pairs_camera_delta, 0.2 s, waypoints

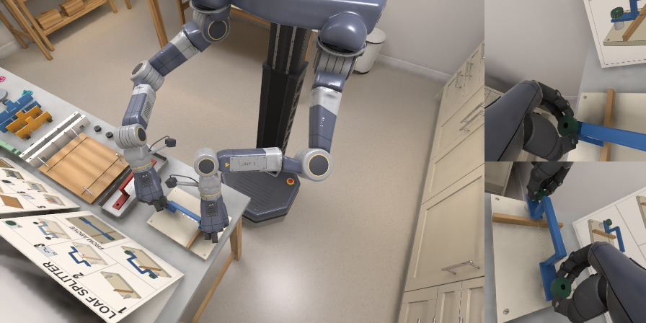R -268 127 837, -1 55 84, 34 79 -51, 23, tips 15 27 124, 24 65 125, 6 65 125, -11 43 56, -22 42 51. L -96 210 784, 0 54 84, -15 -83 54, 22, tips 15 -28 124, 24 -64 125, 6 -66 124, -10 -43 56, -22 -42 51. Base. Camera 847, 1 -55 -84

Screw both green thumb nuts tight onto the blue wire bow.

R: position x=+0 y=+3 z=+4 grip=-15 thumb thumb_x=+2 thumb_y=+19 thumb_z=-6 index index_x=-3 index_y=-13 index_z=-4 middle middle_x=+0 middle_y=-6 middle_z=-2 ring ring_x=+0 ring_y=+0 ring_z=+0 little little_x=+1 little_y=-1 little_z=+1 | L: position x=+1 y=+2 z=+4 grip=-15 thumb thumb_x=+2 thumb_y=-26 thumb_z=-9 index index_x=-2 index_y=+11 index_z=-4 middle middle_x=+0 middle_y=+14 middle_z=-6 ring ring_x=+0 ring_y=+1 ring_z=+0 little little_x=+0 little_y=+0 little_z=+0 | base forward=+0 left=+0 turn_left=+0.0
